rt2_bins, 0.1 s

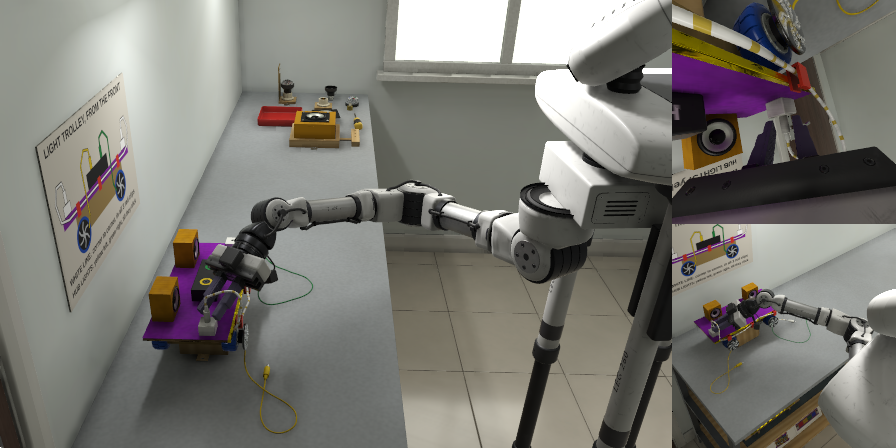R 857 4 171, 50 71 -49, -81 58 1, 24. Base. Camera 724 983 868, -8 -88 -47, -100 8 2

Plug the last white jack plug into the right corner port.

0 122 121 134 128 128 128 198 128 128 128
